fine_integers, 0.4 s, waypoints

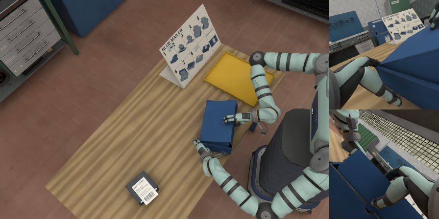R 453 23 117, 56 10 -82, 81 13 57, 57, tips 13 4 105, 18 74 105, 3 73 105. L 561 150 54, -10 -48 -87, -85 49 -17, 81, tips 12 11 103, 18 -89 104, 3 -90 105. Base. Camera 497 679 1423, 20 -45 -87, -96 -25 -10
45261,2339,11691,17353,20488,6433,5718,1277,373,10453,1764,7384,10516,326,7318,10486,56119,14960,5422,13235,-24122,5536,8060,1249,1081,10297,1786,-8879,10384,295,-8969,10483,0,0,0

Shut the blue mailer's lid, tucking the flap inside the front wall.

44899,2344,10608,17769,20964,5751,5060,1273,908,10461,1762,7189,10509,329,7243,10496,56005,14942,5297,13191,-24147,5492,8060,1260,1036,10322,1867,-8485,10513,303,-8972,10537,2,3,-2
